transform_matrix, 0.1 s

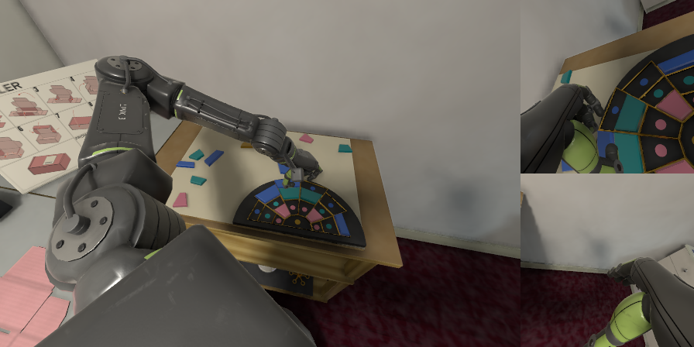R 520 -205 257, 0 0 -100, 100 0 0, 96, tips 15 -12 123, 21 106 124, 4 106 125, -13 107 122, -28 104 102. L 427 229 65, -1 0 -100, -92 39 1, 26, tips 16 -18 107, 16 -76 108, 6 -43 74, -10 -40 66, -22 -40 58. Base. Head 44 49. Camera 77 55 537, 47 46 -75, 70 -72 0
right matrix: -0.001 1.000 -0.002 0.520 1.000 0.001 0.001 -0.205 0.001 -0.002 -1.000 0.257; gripper: 0.096; thumb: 0.015 -0.012 0.123; index: 0.021 0.106 0.124; middle: 0.004 0.106 0.125; ring: -0.013 0.107 0.122; little: -0.028 0.104 0.102
left matrix: -0.391 -0.920 -0.005 0.427 -0.920 0.391 0.003 0.229 -0.001 0.006 -1.000 0.065; gripper: 0.026; thumb: 0.016 -0.018 0.107; index: 0.016 -0.076 0.108; middle: 0.006 -0.043 0.074; ring: -0.010 -0.040 0.066; little: -0.022 -0.040 0.058
base: 0.000 0.000 0.000
head: 0.774 0.852

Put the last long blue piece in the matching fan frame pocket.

right matrix: 0.000 1.000 -0.001 0.520 1.000 0.000 0.000 -0.205 0.000 -0.001 -1.000 0.257
left matrix: -0.508 -0.861 -0.006 0.455 -0.861 0.508 0.003 0.282 0.000 0.007 -1.000 0.059; little: -0.022 -0.039 0.059
